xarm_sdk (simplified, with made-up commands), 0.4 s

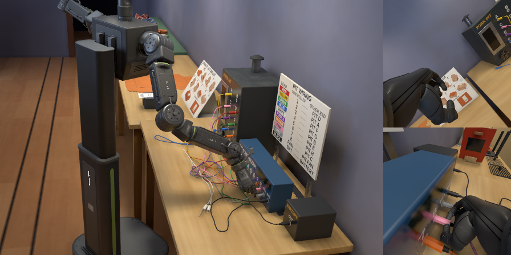R 228 -663 38, 51 -12 -85, -51 -84 -19, 1, tips 13 30 89, 15 50 91, 5 38 53, -9 36 47, -18 35 42. L 398 299 354, 29 -17 -94, -81 47 -34, 13, tips 14 -22 90, 14 -58 92, 5 -37 62, -8 -34 55, -18 -33 50. Base. Camera -1004 -1519 994, 64 65 -42, 73 -68 5
right.set_servo_cartesian([227.6, -663.5, 38.0, -167.4, -29.1, -37.8])
right.set_gripper_position(14)
right.move_thumb(12.7, 29.7, 89.3)
right.move_index(15.4, 49.6, 91.4)
right.move_middle(5.2, 37.8, 53.1)
right.move_ring(-8.9, 35.9, 46.9)
right.move_little(-18.4, 35.2, 42.3)
left.set_servo_cartesian([398.5, 299.1, 353.7, -160.3, -0.1, -120.1])
left.set_gripper_position(138)
left.move_thumb(14.3, -21.5, 90.5)
left.move_index(14.3, -57.6, 91.6)
left.move_middle(5.4, -36.7, 62.2)
left.move_ring(-8.0, -34.0, 55.1)
left.move_little(-17.8, -32.9, 50.3)
base.move(0.0, 0.0, 0.0)

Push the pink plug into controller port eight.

right.set_servo_cartesian([228.7, -663.9, 37.1, -167.6, -29.5, -37.7])
right.set_gripper_position(0)
right.move_thumb(16.3, 38.8, 85.3)
right.move_index(17.1, 39.6, 85.7)
right.move_middle(5.2, 37.5, 53.6)
right.move_ring(-9.1, 36.1, 46.6)
right.move_little(-18.0, 35.2, 42.3)
left.set_servo_cartesian([399.3, 298.8, 353.5, -160.3, -0.1, -120.1])
left.set_gripper_position(141)
left.move_thumb(14.4, -21.4, 90.5)
left.move_index(14.3, -57.9, 91.6)
left.move_middle(5.4, -36.4, 62.0)
left.move_ring(-8.0, -33.9, 54.8)
left.move_little(-17.7, -33.0, 50.3)
base.move(0.0, 0.1, 0.0)
